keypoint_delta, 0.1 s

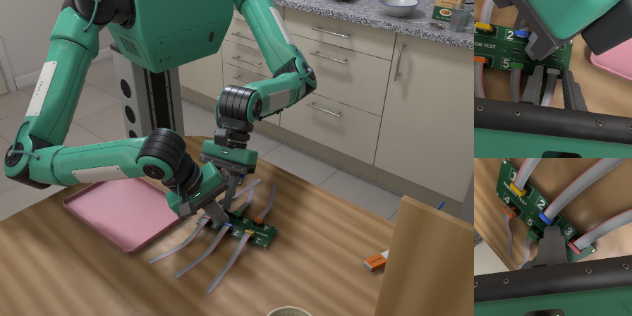R -41 633 719, 48 86 15, -81 50 -28, 0. L -49 623 764, -23 87 -44, -88 0 47, 27. Camera 1502, -1 56 83, 100 2 0

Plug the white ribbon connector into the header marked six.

R502513501500500501492504499 L493486496499499501499499501
